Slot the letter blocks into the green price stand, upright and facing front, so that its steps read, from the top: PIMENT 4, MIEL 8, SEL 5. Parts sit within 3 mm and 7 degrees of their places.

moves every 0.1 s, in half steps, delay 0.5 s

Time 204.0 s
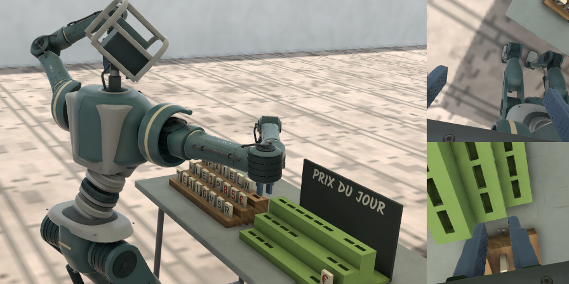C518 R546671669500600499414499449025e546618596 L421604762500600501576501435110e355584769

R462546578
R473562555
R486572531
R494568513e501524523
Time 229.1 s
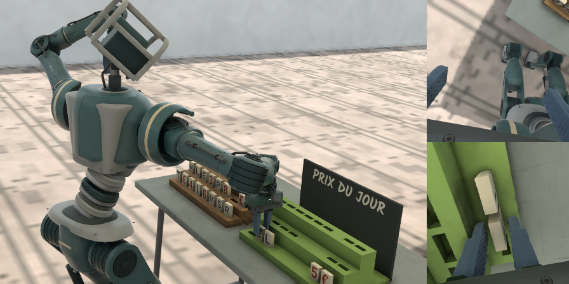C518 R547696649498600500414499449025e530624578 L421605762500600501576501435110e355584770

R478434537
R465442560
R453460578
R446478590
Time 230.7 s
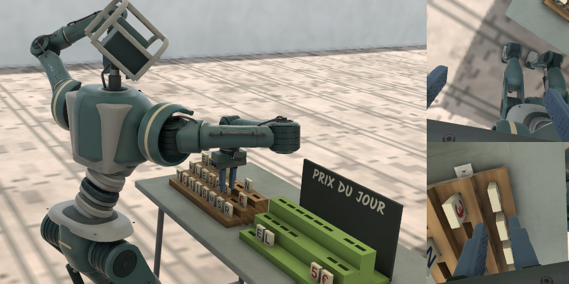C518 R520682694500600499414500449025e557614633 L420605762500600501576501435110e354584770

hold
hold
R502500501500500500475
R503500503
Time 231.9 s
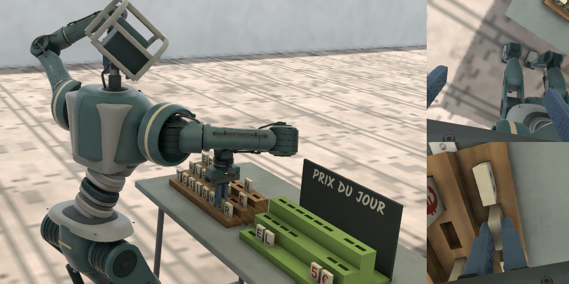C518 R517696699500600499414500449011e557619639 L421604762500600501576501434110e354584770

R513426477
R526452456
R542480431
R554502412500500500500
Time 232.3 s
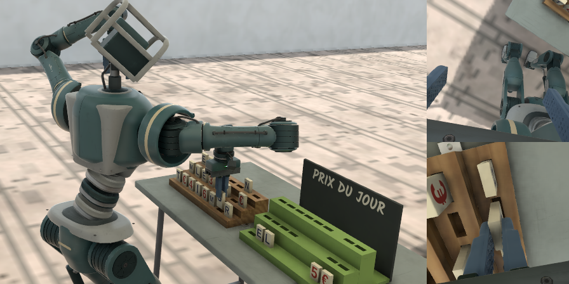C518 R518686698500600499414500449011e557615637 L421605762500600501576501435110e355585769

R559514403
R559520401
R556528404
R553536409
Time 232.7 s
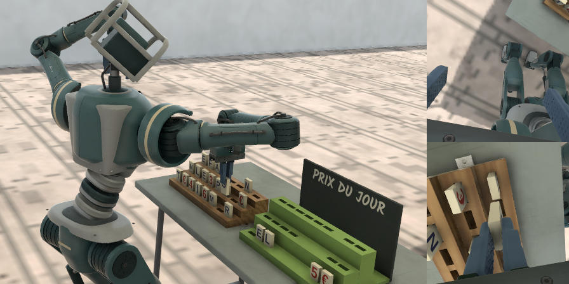C518 R523675690500600499414500448011e556612623 L421605762500600500576501435110e355585769

R543546425
R531552447
R518548470
R508534488
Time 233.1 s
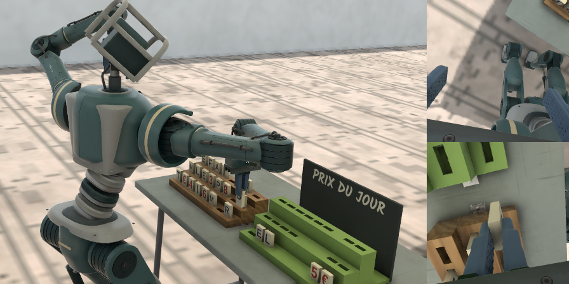C518 R535679670499600500414499448011e545619595 L421605762500600500576500435110e355585769

R502518499
hold
hold
hold
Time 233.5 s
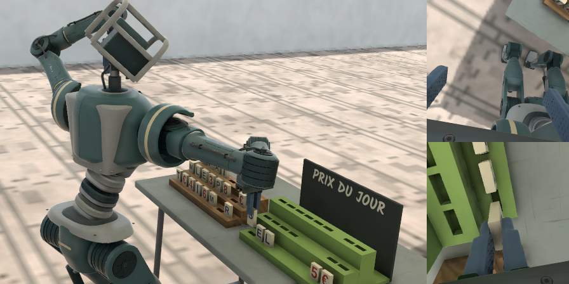C518 R541689658499600500414499448011e536622584 L421605762500600500576501435110e355585769

R500502500
R499504498
R499508498
R501510498
R501510498
R500510500
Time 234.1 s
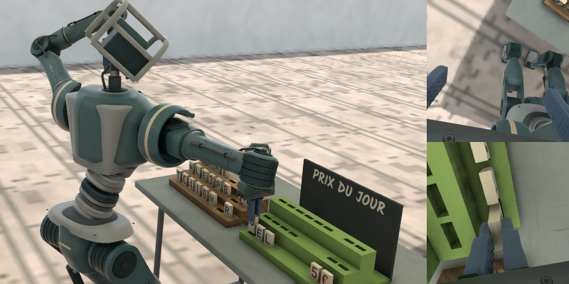C518 R542691658499600500414499448011e537622584 L421605762500600501576501435110e355585769

R500510500
R500514500
R500512500
R501510498
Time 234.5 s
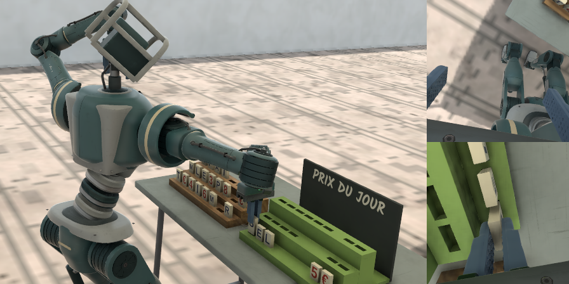C518 R542693658499600500414499449011e537622584 L421605762500600501576501435110e355585769

R501508498
hold
hold
R500502500498500499514
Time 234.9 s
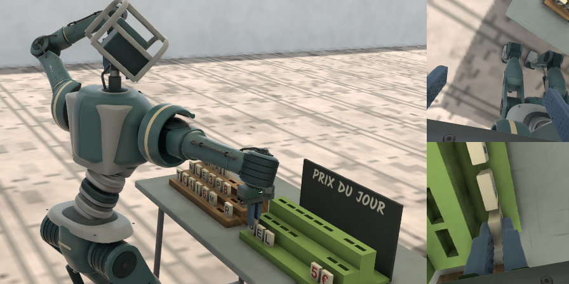C518 R542695658499600500414499449011e537622585 L421605762500600501576501435110e355585769

hold
R500500500
hold
hold
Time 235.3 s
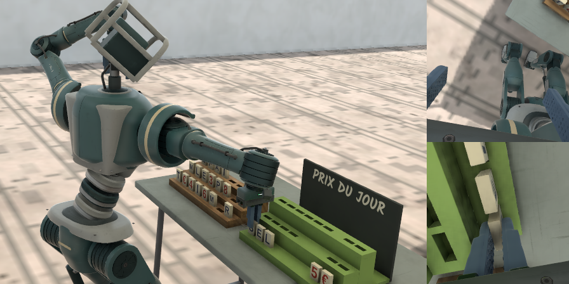C518 R542696658499600500414499449011e537622585 L420605762500600501576501435110e355585769

R500496500
R500490500
R500474500
R499456504
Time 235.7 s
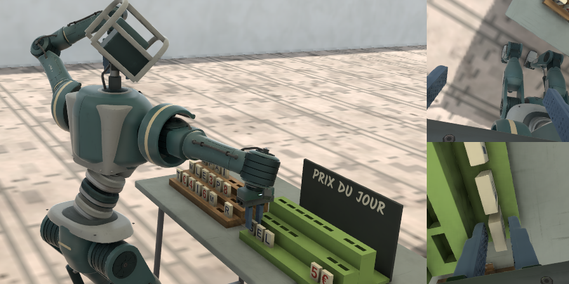C518 R542696658499600499414499449025e537622585 L421605762500600501576501435110e355585769

R497436516
R496424534
R490430560
R486446579e555474575
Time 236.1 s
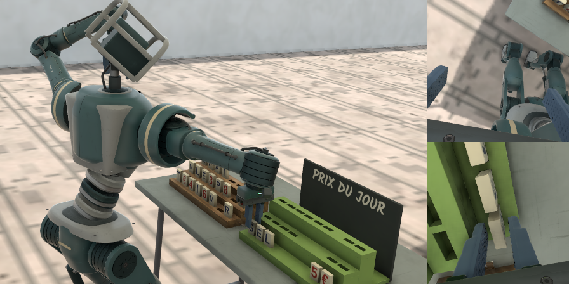C518 R542694658499600499414499449025e537622584 L421605762500600501576501435110e355585769

R484464593e561464596
R483480597e556462605
R482494595502500501500e543468607
R483504589e533480600
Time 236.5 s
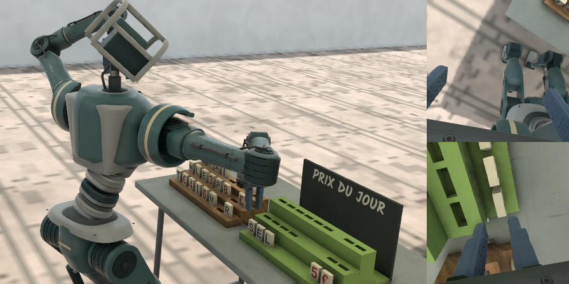C518 R541680664500600499414499448025e541621589 L420605762500600501576501435110e355585769

R487522569
R492542548
R496558522
R498562508
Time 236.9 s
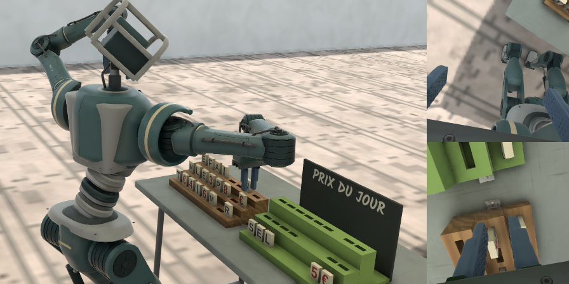C518 R537674684500600499414499448025e553613611 L421605762500600501576501435110e354584770

R500550500501500498500
R501534498
R500516500
hold
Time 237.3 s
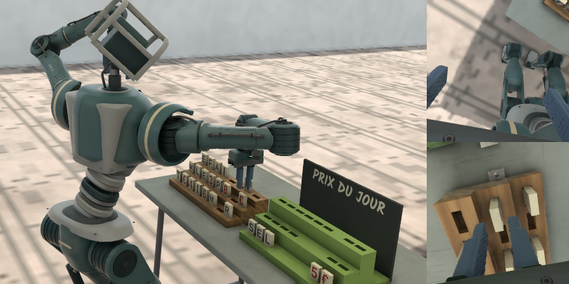C518 R535682694500600499414499448025e556614624 L421605762500600501576501435110e354584770

hold
hold
R502500501500500500475
hold
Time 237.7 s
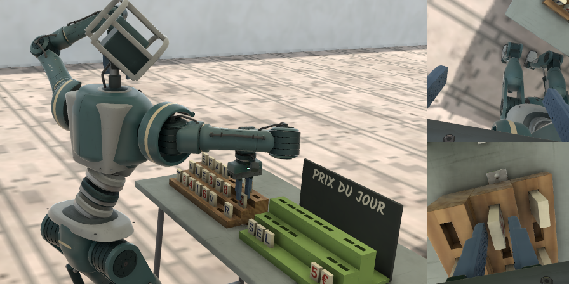C518 R535690695500600499414500448025e556617625 L421605762500600501576501435110e354584770

R502500501
R500498500
R500496500
R500488500
R501472498
R504456495
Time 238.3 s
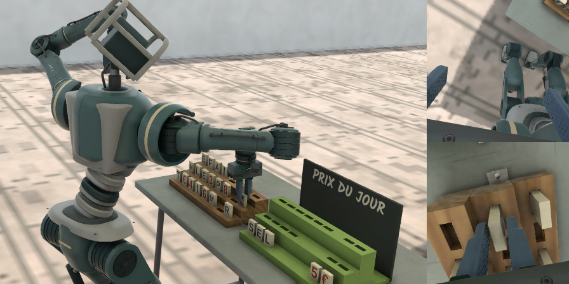C518 R535690695500600499414500448012e557617625 L421605762500600501576501435110e354584770

R516450476
R532454451
R545464426
R554476412
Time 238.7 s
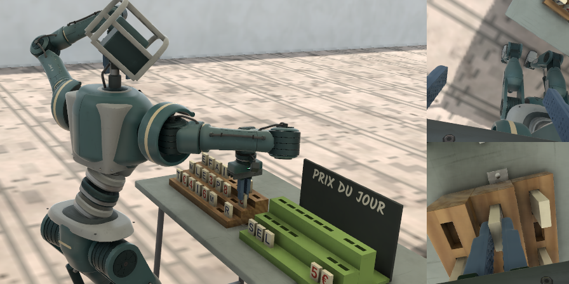C518 R535688695500600499414500448011e556616624 L421605762500600501576501435110e354584770

R558484405
R558490405
R559494403
R559494403
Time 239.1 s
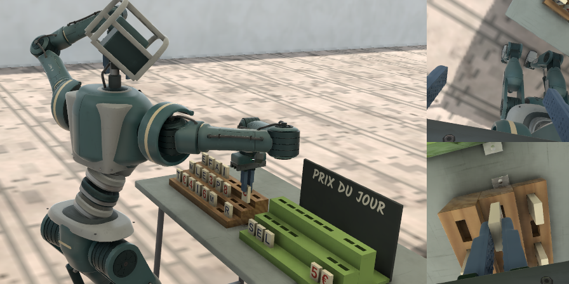C518 R540678688500600500414500448011e553615612 L421605762500600500576501435110e354584770

R559494403e443524435
R558496405e445530446
R558496405
R558494405
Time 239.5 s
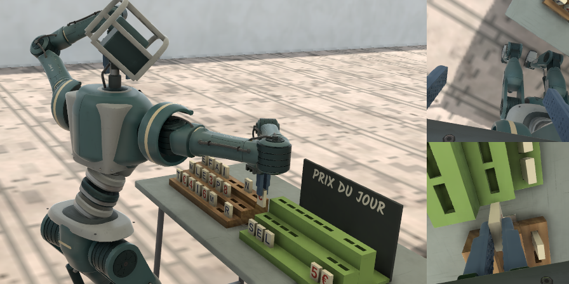C518 R552675668500600500414500448011e542619591 L421605762500600500576500435110e354584770

R557496402
R558494405
R558494405e477510485
R559494403e483508488
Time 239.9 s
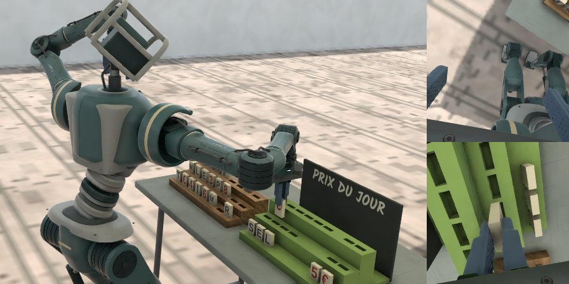C518 R564674648499600500414499448011e531625579 L421604762500600500576501435110e355584770

R556496404e493506496
R556498404498500501500e500500500
R556502404e507498504
R555508408e512498508
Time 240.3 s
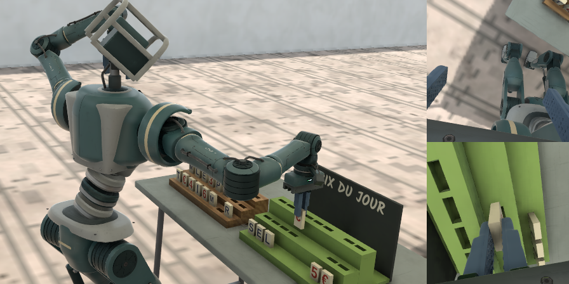C518 R576673628499600501414499448011e524627574 L421605762500600501576501435110e355584770

R547520422e512498508
R538528438
R524532463
R513526485
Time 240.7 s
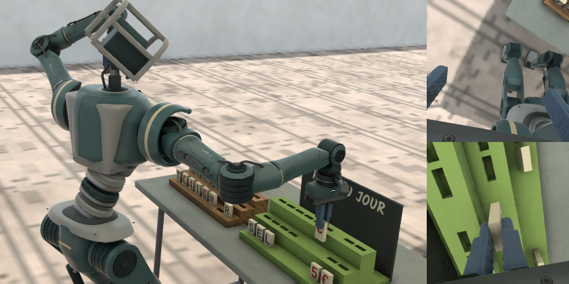C518 R588672608498600501414498448011e523627573 L420605762500600501576501435110e355584770

R503516497
R500506500
hold
R500500500
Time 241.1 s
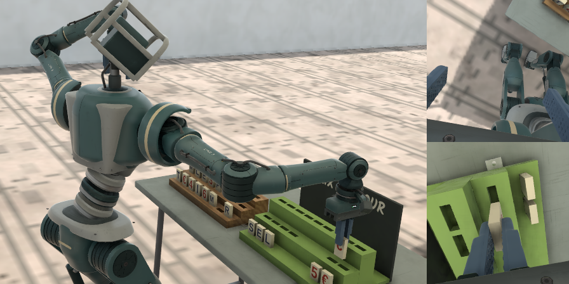C518 R597677593498600501414499448011e525626575 L421605762500600501576501435110e354584770

hold
R500502500
R501506502
R501510502
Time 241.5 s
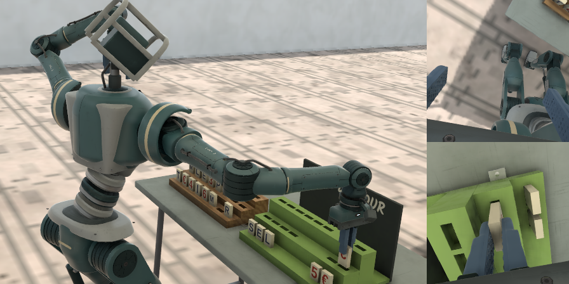C518 R598680592498600501414499448011e526626575 L421605762500600501576501435110e354584770

R500510500
R500510500
R500510500
R500510500
R500510500
R500510500
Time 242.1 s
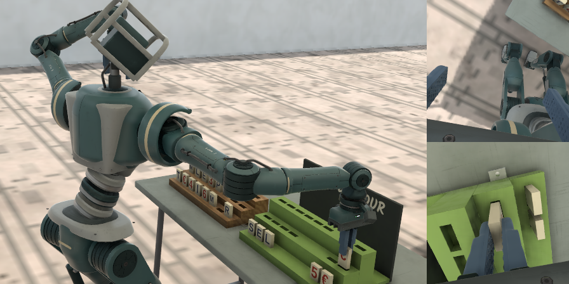C518 R598681593498600501414499448011e526626575 L421605762500600501576501435110e354584770

R500510500
hold
R500502500
hold
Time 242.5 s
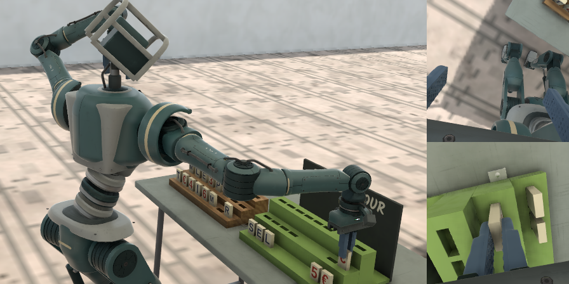C518 R598683593498600501414499448011e526626575 L421605762500600501576501435110e354584770

hold
R500500500500500500514
hold
hold
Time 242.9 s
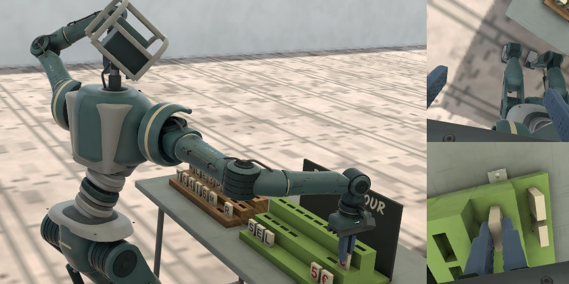C518 R598685593498600501414499448011e526626575 L421605762500600501576501435110e354584770

hold
R500498500
R500494500
R500480500
R498462501
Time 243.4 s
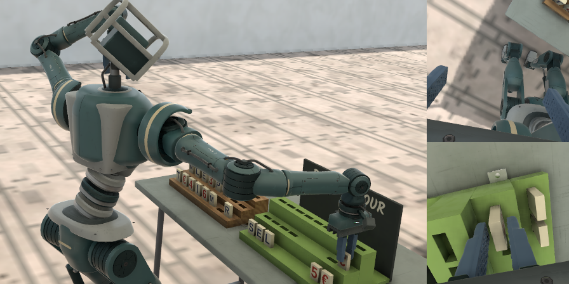C518 R598685593498600501414499448025e526626575 L421605762500600501576501435110e354584770

R492444512
R482434530
R471438554e493504496
R458452575e491510495
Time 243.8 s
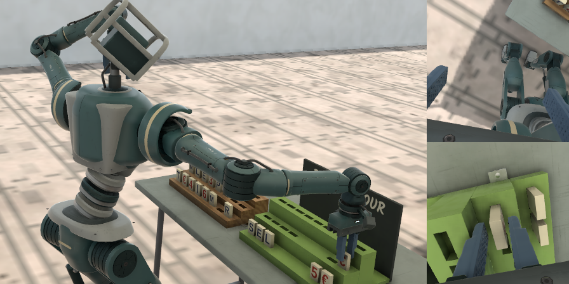C518 R598683593498600501414499448025e526626575 L421605762500600501576501435110e354584770

R450472589e493506496
R444488596e498506499
R441498599502500501500
R442504602
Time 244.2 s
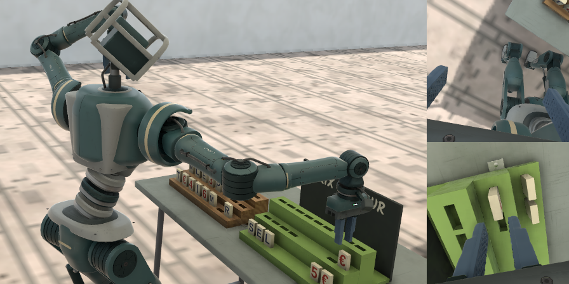C518 R594671598498600501414499448025e525626574 L421605762500600501576501435110e355584770

R441508599
R443508600
R440508601
R440506601
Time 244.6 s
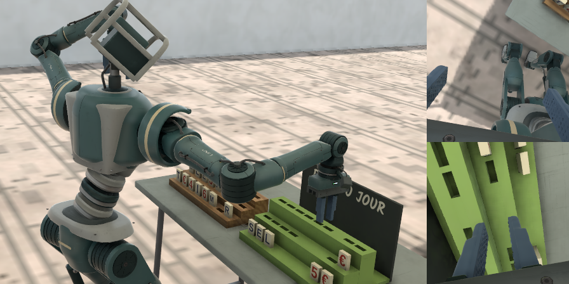C518 R583667617499600500414499448025e524627574 L421604762500600501576501435110e355584769

R441506599
R443506598
R443506598
R441506597
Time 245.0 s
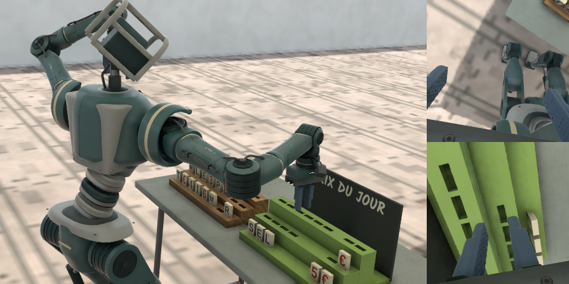C518 R571668638499600500414499448025e528625577 L421605762500600501576501435110e355584769

R441504599
R441506599e552472583
R441506599e550468590
R441504597e545470601
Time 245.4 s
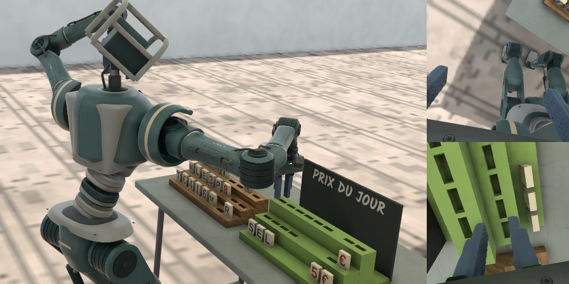C518 R558669658499600499414499448025e538621586 L421605762500600501576501435110e355584769

R441504597e538476610
R441506597e530478614
R441508597e521484617
R441508597e510484618
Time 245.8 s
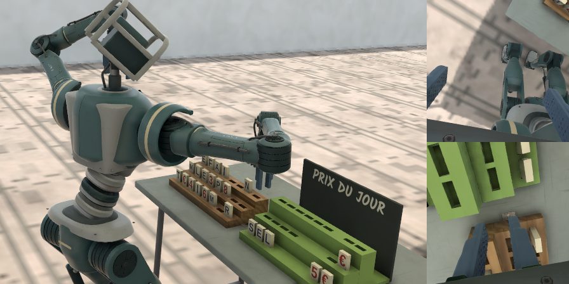C518 R546670678500600499414499448025e550615603 L421604762500600501576501434110e354584770

R444518590
R452536577
R464556556
R480570532
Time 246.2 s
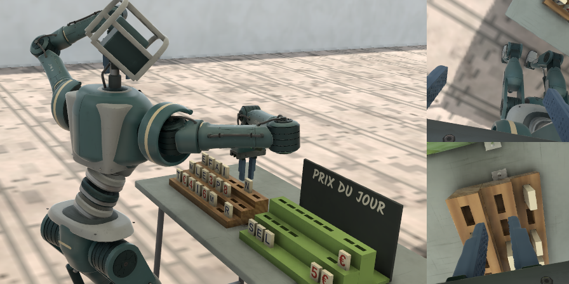C518 R534672698500600499414499448025e556610627 L421604762500600501576501435110e354584770

R492566512
R499548504
R500528500
hold
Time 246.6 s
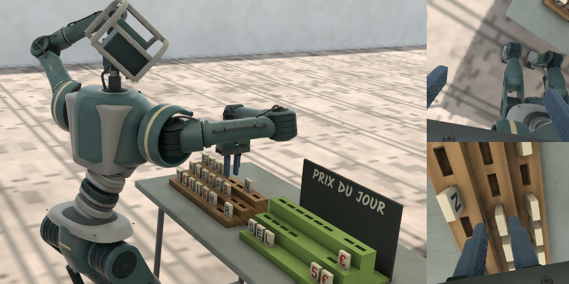C518 R524679714500600499414500448025e556611648 L420604762500600501576501435110e355585769

hold
hold
hold
R500500500500500500475
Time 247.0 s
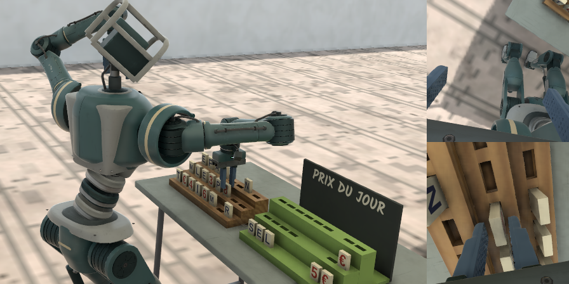C518 R523689716500600499414500449025e556617652 L421605762500600501576501435110e355585769

hold
hold
hold
hold
hold
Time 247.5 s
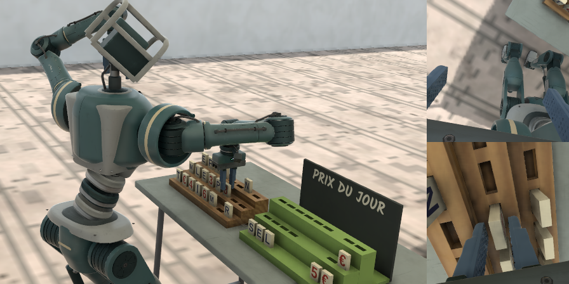C518 R523690716500600499414500448020e556617652 L421605762500600501576501435110e355585769

hold
R500496500
R500490500
R502472499
R504456493
R516450474
R532452449
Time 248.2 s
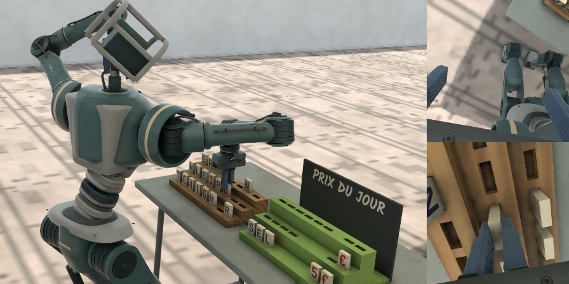C518 R523690716500600499414500449011e556617652 L421605762500600501576501435110e355585769

R545464426e505486407
R554476412e499494393
R558486405e490500380
R559492403
